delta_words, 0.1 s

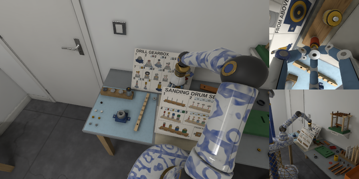R 251 658 523, 0 100 0, -19 0 -98, 20, tips 0 -17 146, 16 9 146, -16 9 147. Base. Camera 780, 0 78 63, 100 0 0

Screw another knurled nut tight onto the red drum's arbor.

R down 8 tipaway 0 close 15t500521488i471484479m529484480 B500500500
